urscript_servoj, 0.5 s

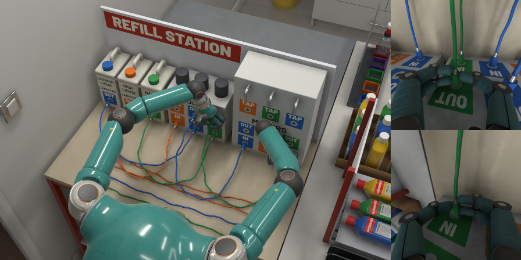R joints 100 40 -86 58 71 -83 -52, 666 -242 46, 19 -39 -90, -5 91 -41, 9, tips 0 -14 129, 12 11 130, -12 13 131. L joints 104 39 -75 58 95 -74 -51, 663 75 125, 16 -20 -97, 6 98 -20, 9, tips 0 13 129, 12 -12 130, -12 -14 130. Torso joints 438. Base. Camera -492 -436 1623, 57 29 -77, 42 -91 -3
servoj([1.7453, 0.6901, -1.5066, 1.0120, 1.2393, -1.4520, -0.9012]) # right
rq_move(236) # right
set_thumb([0.000, -0.014, 0.129]) # right
set_index([0.012, 0.011, 0.130]) # right
set_middle([-0.012, 0.013, 0.131]) # right
servoj([1.8216, 0.6736, -1.3034, 1.0087, 1.6504, -1.2980, -0.8930]) # left
rq_move(237) # left
set_thumb([0.000, 0.013, 0.129]) # left
set_index([0.012, -0.012, 0.130]) # left
set_middle([-0.012, -0.014, 0.130]) # left
set_torso([0.438])
set_base([0.000, 0.000, 0.0000])

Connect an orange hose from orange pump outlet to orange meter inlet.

servoj([1.7451, 0.6917, -1.5062, 1.0152, 1.2390, -1.4513, -0.9004]) # right
rq_move(196) # right
set_thumb([0.000, -0.024, 0.129]) # right
set_index([0.012, 0.023, 0.130]) # right
set_middle([-0.012, 0.023, 0.130]) # right
servoj([1.8221, 0.6757, -1.3024, 1.0088, 1.6508, -1.3007, -0.8939]) # left
rq_move(196) # left
set_thumb([0.000, 0.024, 0.130]) # left
set_index([0.012, -0.023, 0.131]) # left
set_middle([-0.012, -0.023, 0.131]) # left
set_base([0.000, 0.000, 0.0001])
